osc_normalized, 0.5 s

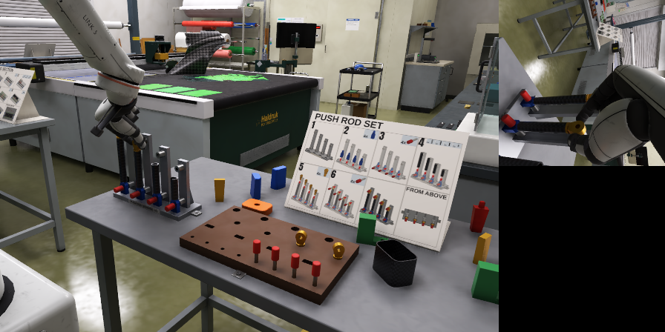R 630 285 165, 63 5 -77, 2 100 9, 9, tips 21 46 177, 22 89 178, 10 64 89, -14 61 80, -31 59 72. Base. Camera -53 -539 462, 79 51 -33, 55 -83 2

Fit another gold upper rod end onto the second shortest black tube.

[-0.097, 0.001, 0.081, -0.003, 0.004, 0.000, 0.62, -0.001, -0.079, 0.001, 0.000, 0.064, 0.001, 0.001, -0.009, 0.041, 0.003, -0.019, 0.063, 0.002, -0.020, 0.047, 0.000, 0.000, 0.000]
